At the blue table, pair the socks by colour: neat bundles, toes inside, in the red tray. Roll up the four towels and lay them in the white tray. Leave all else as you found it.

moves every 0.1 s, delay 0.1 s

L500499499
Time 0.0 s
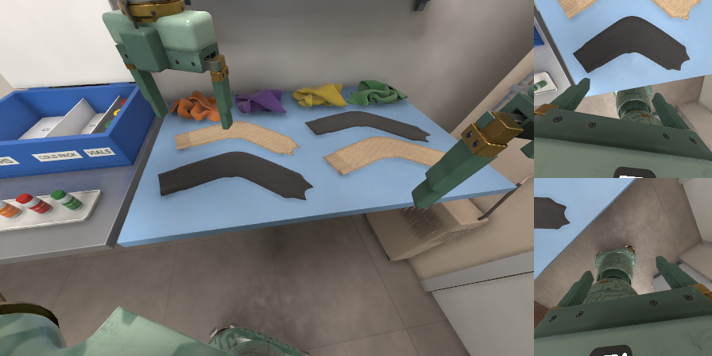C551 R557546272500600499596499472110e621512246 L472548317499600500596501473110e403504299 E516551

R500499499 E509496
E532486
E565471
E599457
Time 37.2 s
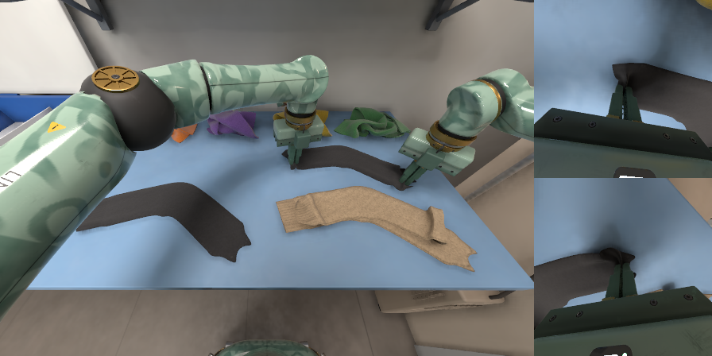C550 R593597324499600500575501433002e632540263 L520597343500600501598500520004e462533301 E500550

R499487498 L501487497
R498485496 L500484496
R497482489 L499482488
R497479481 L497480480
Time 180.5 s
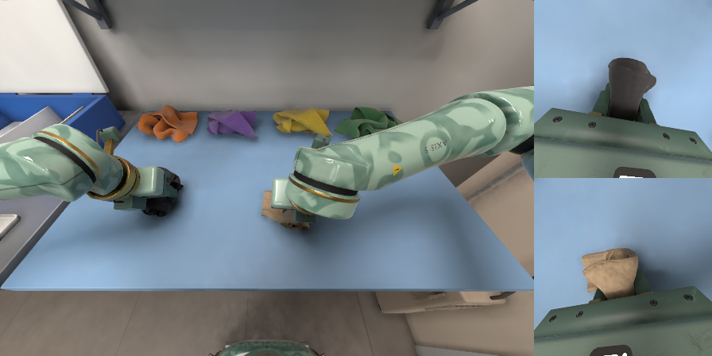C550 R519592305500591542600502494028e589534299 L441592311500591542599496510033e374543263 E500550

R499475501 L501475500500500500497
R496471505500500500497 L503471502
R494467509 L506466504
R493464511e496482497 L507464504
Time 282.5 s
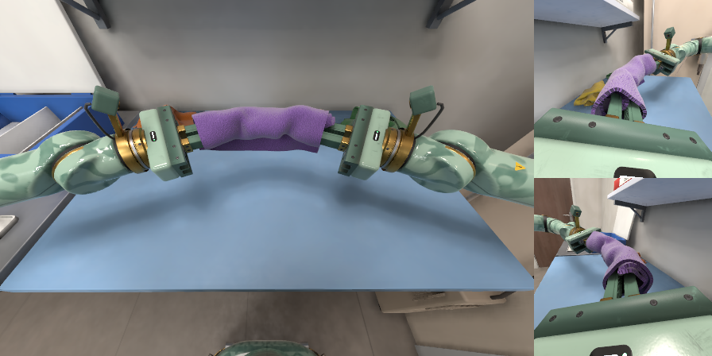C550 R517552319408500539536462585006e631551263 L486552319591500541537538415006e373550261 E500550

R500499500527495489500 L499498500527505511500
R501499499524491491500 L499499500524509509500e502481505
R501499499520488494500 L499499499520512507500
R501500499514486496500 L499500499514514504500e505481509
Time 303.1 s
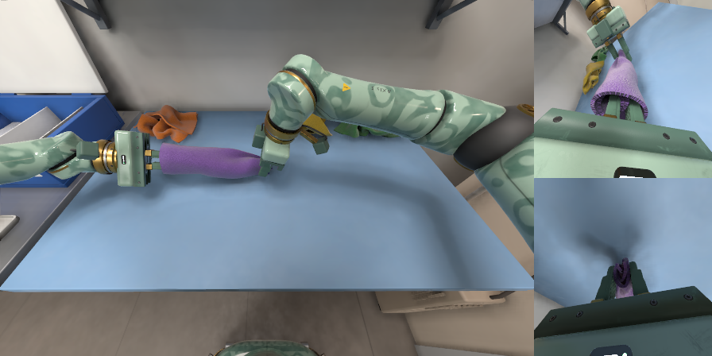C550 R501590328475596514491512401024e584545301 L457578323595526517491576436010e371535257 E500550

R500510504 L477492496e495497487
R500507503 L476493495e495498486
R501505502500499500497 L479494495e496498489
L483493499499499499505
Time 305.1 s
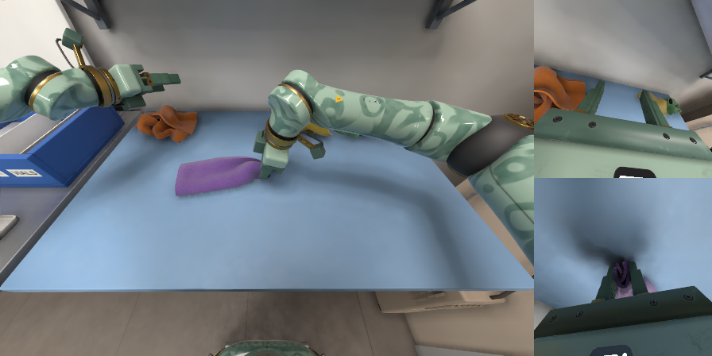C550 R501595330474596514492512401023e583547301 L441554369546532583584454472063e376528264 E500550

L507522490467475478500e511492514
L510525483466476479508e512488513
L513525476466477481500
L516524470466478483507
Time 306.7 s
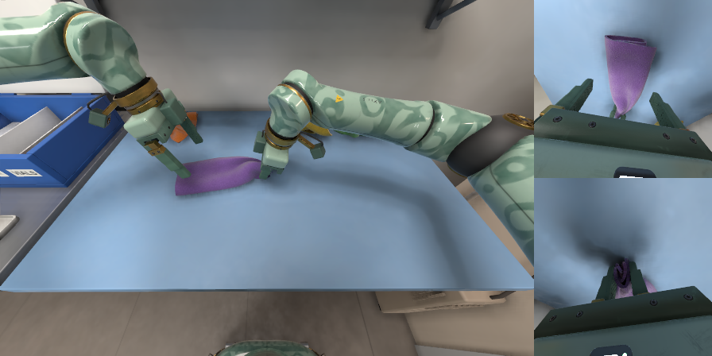C550 R501595330474596514492512401023e583547301 L461576325530595500499500600100e389519278 E500550

R511500498 L498503500500500492500
R523499497 L496507500500500484500
R528499496 L495509499500501481500
R528499496 L495508499501501481500
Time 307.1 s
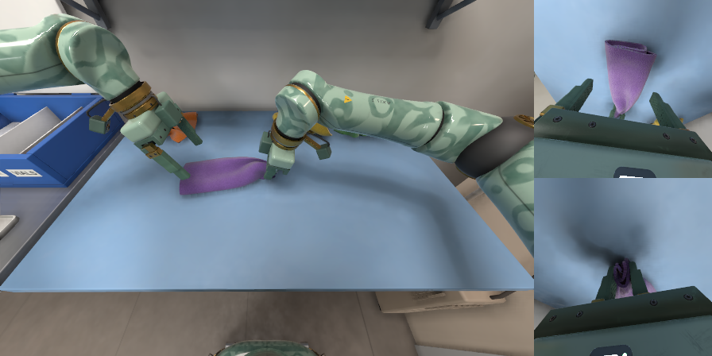C550 R504594330474596514492512401023e587547300 L460577325538593500499501600100e385524275 E500550

R528499497 L495508499501500480500
R528499497 L495508499500500480500
R526499497 L497509499500500480500
R524499497 L500511499500500481500
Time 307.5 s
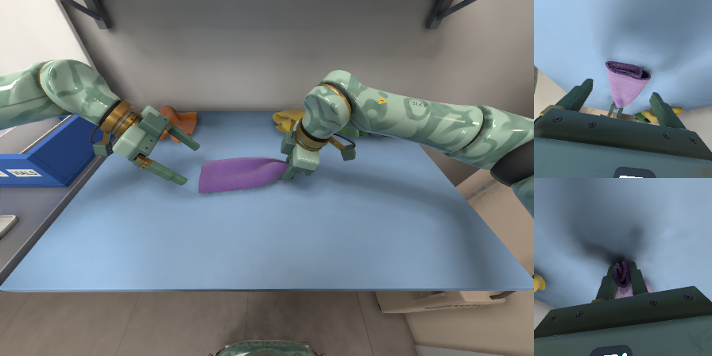C550 R517594328474596514492512401023e598547295 L458581325565576500500500600100e377535268 E500550

R523500497 L501512499500500481500
R523500498 L501512499500500481500
R523500498 L501512499500500481500e497518494
R522500498 L501511499500500482500
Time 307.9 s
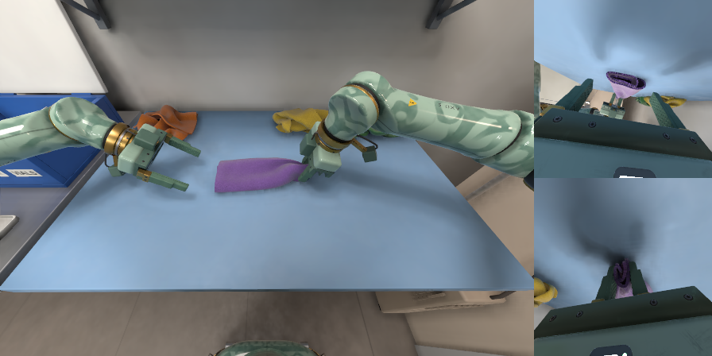C550 R527594327474596514492512401023e607547290 L458586324583556500500500600100e374544264 E500550

R514500498 L501506499500500488500
hold
L500500500
L500500500
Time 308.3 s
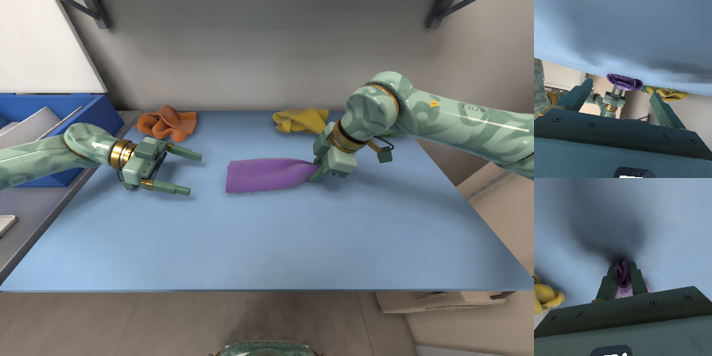C550 R533594326474596514492512401023e611547287 L458589324591541500500500600100e374549263 E500550

L501499500500500501503
L508496500500500506500
L515493500500500512500
L518491501500499516500
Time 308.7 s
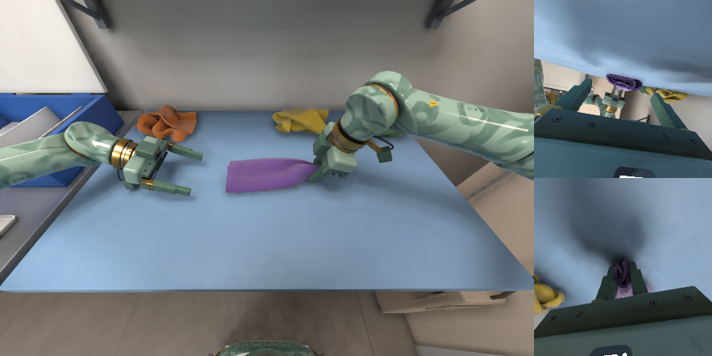C550 R533594326474596514492512401023e611547287 L459589324590544500500500600103e374548264 E500550

L518490502501499516504
L517490502500500516500
L517490502500500516500
L517490502500500516500
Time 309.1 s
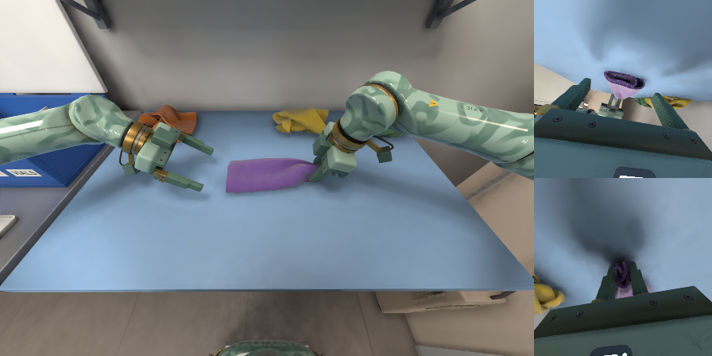C550 R533594327474596514492512401023e611547287 L467585325578562500500500600107e378540270 E500550

L518491501500500516500
L520496501500500517500
L523501501501500517500e531471524
L524503502501499518500e536470524
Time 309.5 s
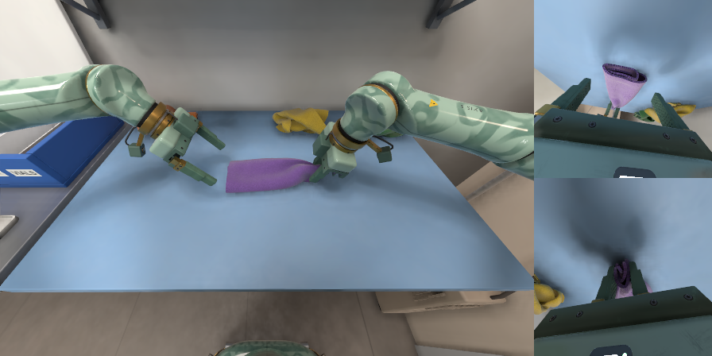C550 R533594327474596514492512401023e611547287 L475582326561579500500500600107e387530279 E500550

L524503502501499518500
L524503501500500517500
L523504501500500516500
L517511501500500510500
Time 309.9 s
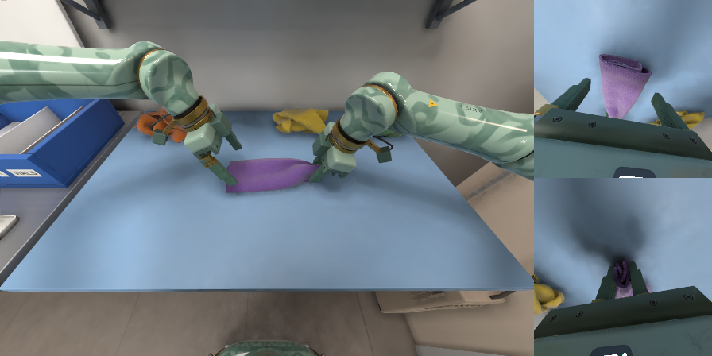C550 R533594327474596514492512401023e611547287 L484584327542591501499499600107e403519289 E500550

L509520500501500504500
L504526499
L504524499
L503515499
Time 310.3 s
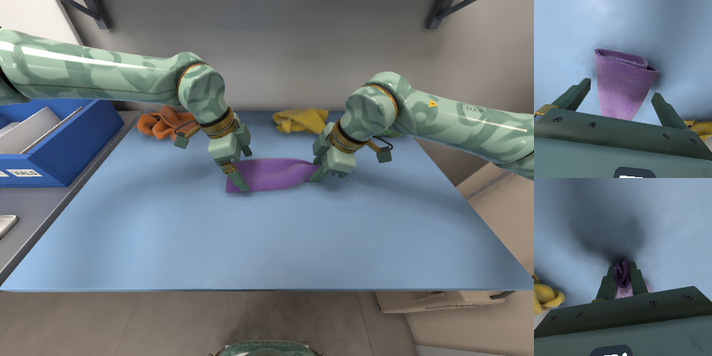C550 R533594327474596514492512401023e611547287 L490590328530595501499499600107e412520294 E500550

hold
R500499499
hold
L500499500500500500497
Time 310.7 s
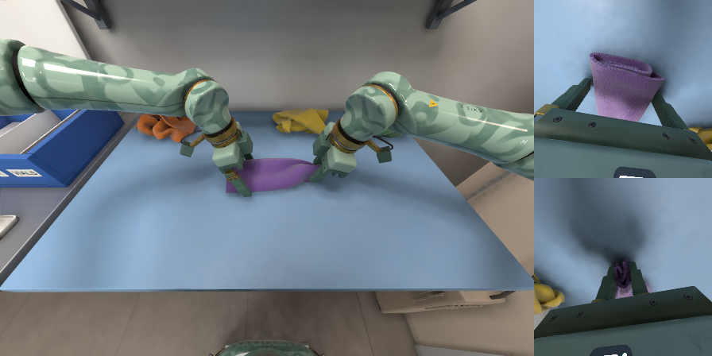C550 R533594327474596514492512401023e611547287 L491595327531595501499499600107e413522295 E500550

hold
hold
L500499499500500500497
hold
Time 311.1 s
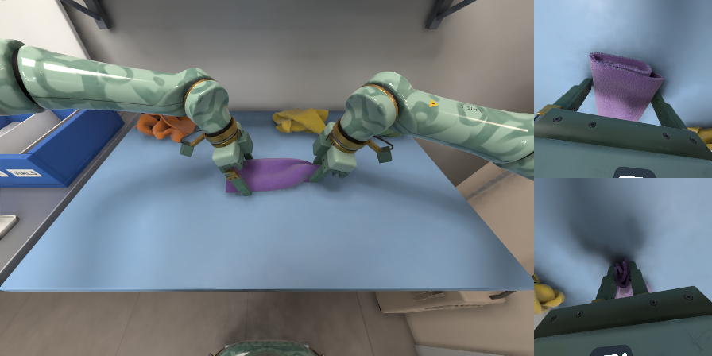C550 R533594327474596514492512401023e611547287 L491595328531595501499499600101e413522295 E500550

L500499499500500500497
hold
L500500500500500500497
hold
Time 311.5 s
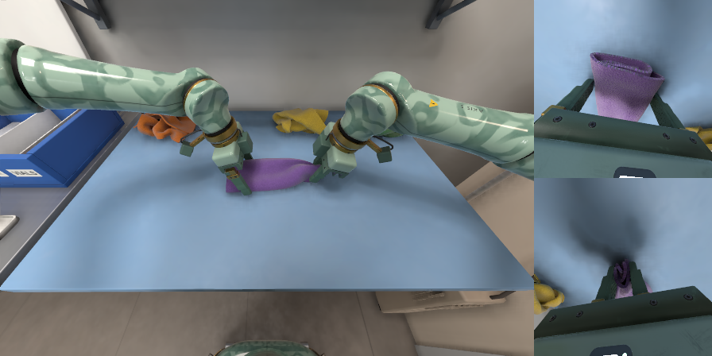C550 R533594327474596514492512401023e611547287 L491595327531595501499499600095e412522295 E500550

L500500499500500500497
hold
L500499500500500500497
hold
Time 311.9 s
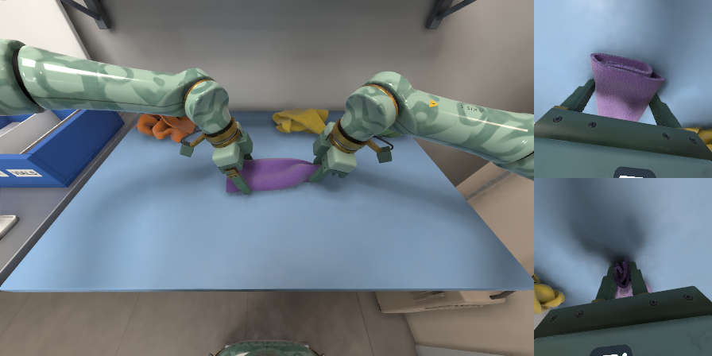C550 R533594327474596514492512401023e611547287 L491595327531595501499500600089e413522295 E500550

hold
L500499499500500500497
hold
L500498499500500500497
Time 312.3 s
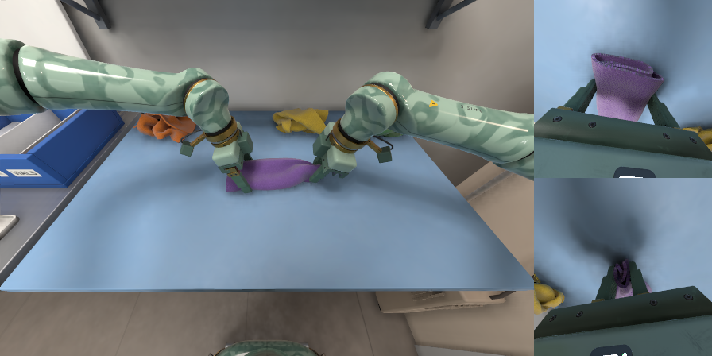C550 R533594327474596514492512401023e611547287 L491595328531595501499500600087e413522295 E500550

hold
L500497500500500500497
L500497500
L500497499500500500497
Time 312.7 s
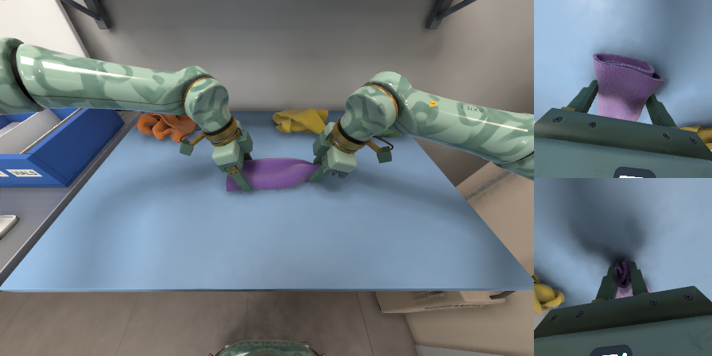C550 R533594327474596514492512401023e611547287 L491594328531595501499500600081e413522295 E500550

hold
L500499499500500500497
hold
L500499500500500500497
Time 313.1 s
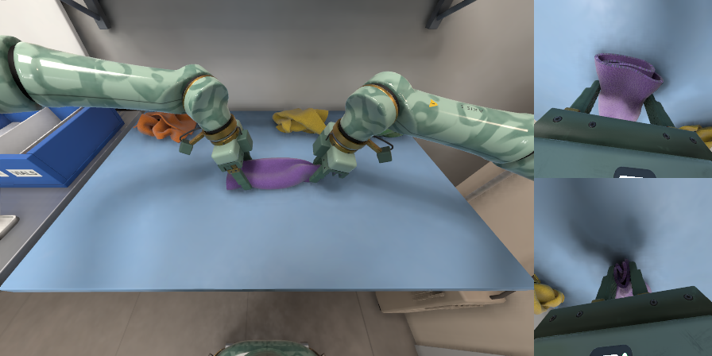C550 R533594327474596514492512401023e611547287 L491594327531595500499500600075e412521295 E500550

hold
L500500499500500500497
L500500499
L500500499500500500497
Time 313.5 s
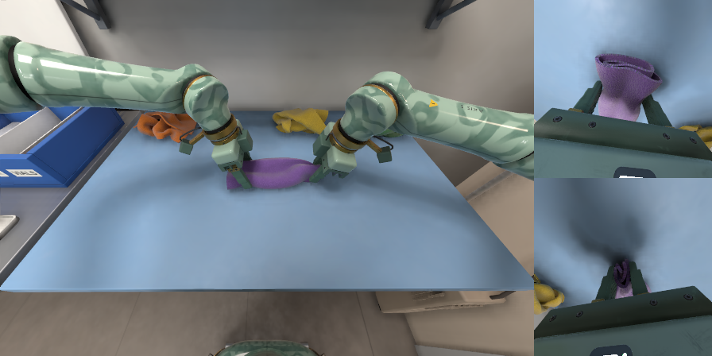C550 R533594327474596514492512401023e611547287 L491594327531595500499500600069e413521295 E500550

hold
L500499500500500500497
hold
L500499499500500500497
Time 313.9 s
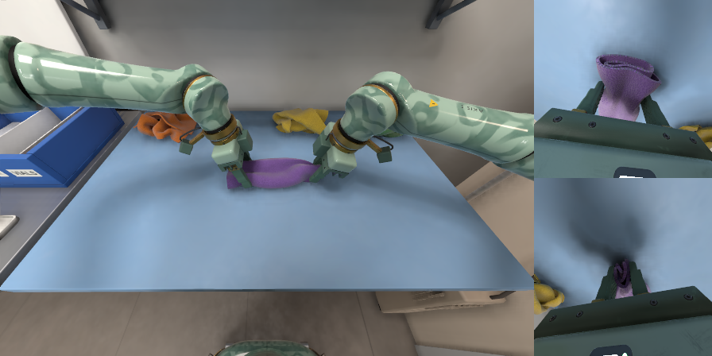C550 R533594327474596514492512401023e611547287 L491594328531595500499500600063e413521295 E500550

L500500499
L500500500501500500497
hold
L500500499500500500497
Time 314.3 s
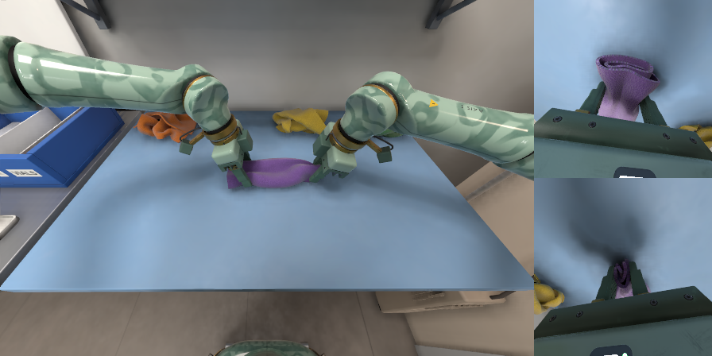C550 R533594327474596514492512401023e611547287 L491594328531595501499499600058e412521295 E500550

hold
L500499499500500500497
L500499500
L500500500500500500497
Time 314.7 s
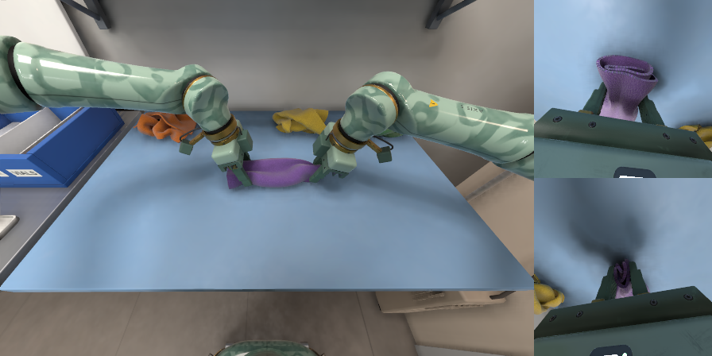C550 R533594327474596514492512401023e611547287 L491594327531595501499499600052e412521295 E500550

hold
L500500499500500500497
hold
L500499499500500500497
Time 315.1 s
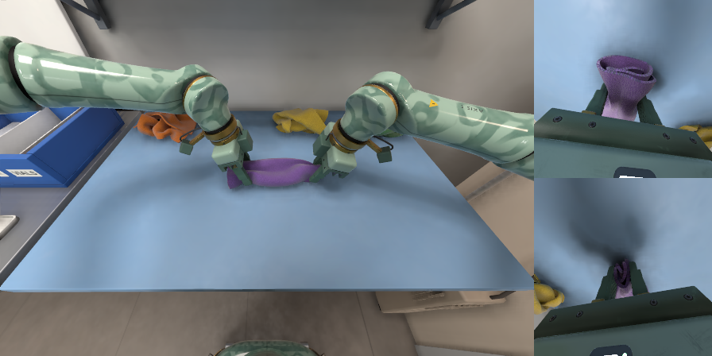C550 R533594327474596514492512401023e611547287 L491594328531595501499500600047e412521295 E500550

hold
L500500500500500500497
hold
L500500499500500500497
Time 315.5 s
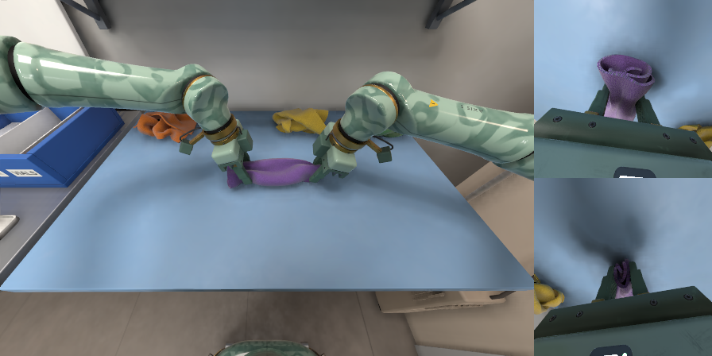C550 R533594327474596514492512401023e611547287 L491594328531595501499500600042e412521295 E500550

hold
L499500500500500500497
hold
L500500499500500501497
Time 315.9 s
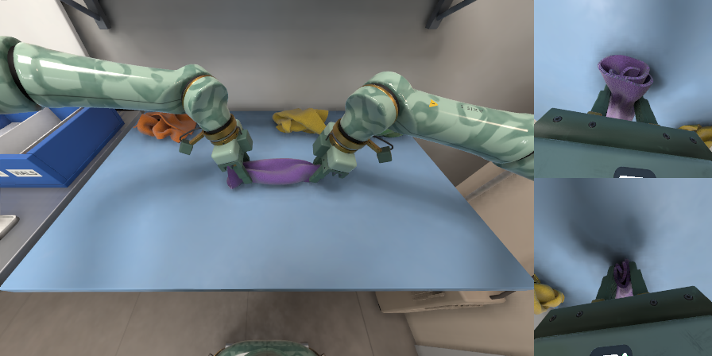C550 R533594327474596514492512401023e611547287 L491594328531595501499500600037e412521295 E500550

hold
L500500499500500500497
hold
L500500500500500500497
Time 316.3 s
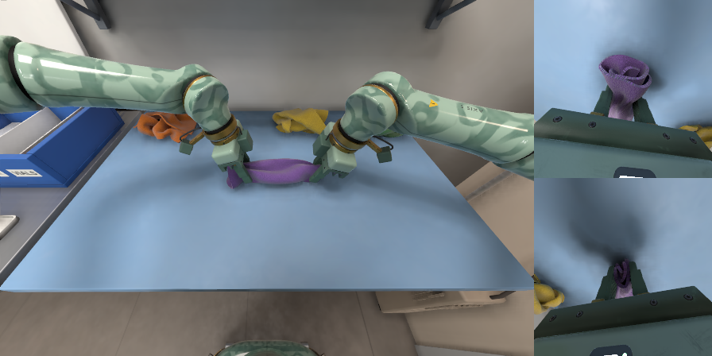C550 R533594327474596514492512401023e611547287 L491594328531595501499500600033e413521295 E500550

hold
L500500499500500500497
hold
L500500499500500500497
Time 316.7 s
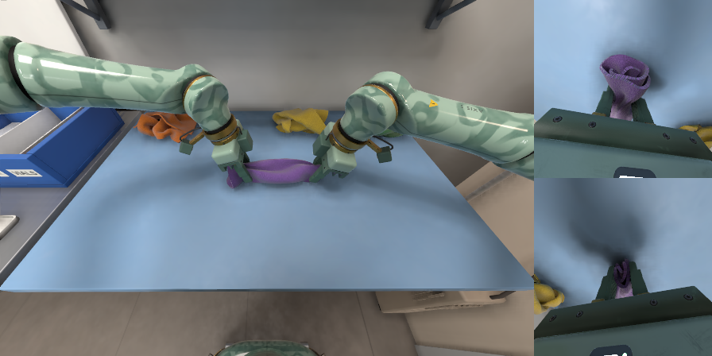C550 R533594327474596514492512401023e611547287 L491594328531595501499500600029e412521295 E500550

hold
hold
R500487498502498500500 L500488497502500501500
R500475496503496500500 L499475493504500501500
R500468494503494500500 L499468491505500501497
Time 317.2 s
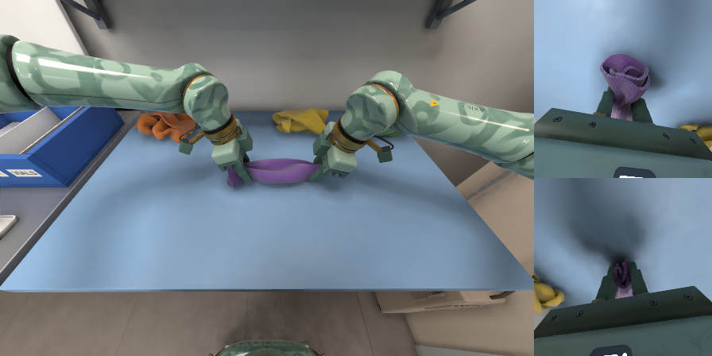C550 R533592326474596514493513401023e611546287 L491592327530595501499499600027e412520294 E500550

R499468494502494500500 L500468491504500501500
R500468492503497500500 L500468491504500501497e498478489
R500467489504499500500 L500467489505500501500e496477487
R500466487504499500500 L500466486505500501500e495478486
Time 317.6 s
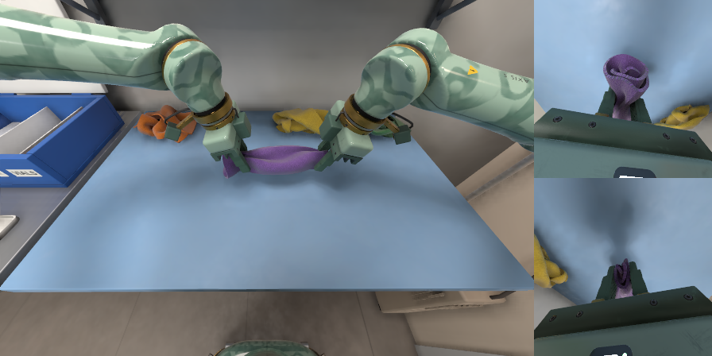C550 R532579324473595516500517401023e612539286 L491579324529595508499492600024e410512290 E500550

R500466487503499500500 L500467487504500500500e495482487
R500466488504500500500 L500467488504500500500e495482486
R500469488504500500500 L500469488504500500500
R500480492 L500480492
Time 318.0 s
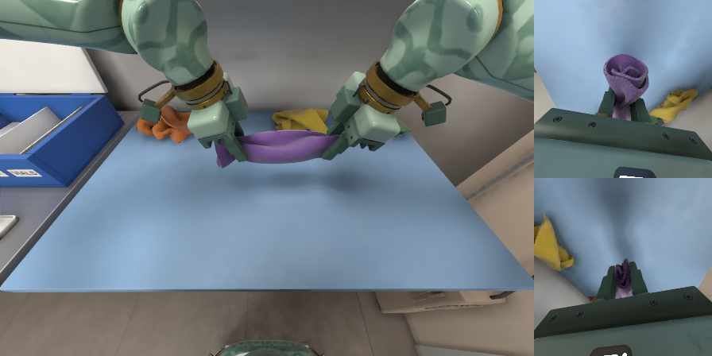C550 R533565319473594522500523403023e613532284 L491565319529595515499485599024e408503284 E500550

L500493497
L500499500
hold
hold
